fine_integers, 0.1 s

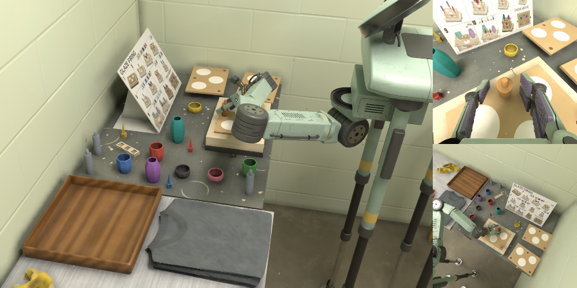R 660 -258 110, 62 -36 -70, -50 -87 1, 59. Base. Camera 427 1415 1158, 13 -80 -59, -98 -18 3
65989,-25829,11010,26322,-7001,10985,5911,0,0,0

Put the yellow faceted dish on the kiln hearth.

66011,-25821,11008,26328,-6988,10977,7753,-10,2,0
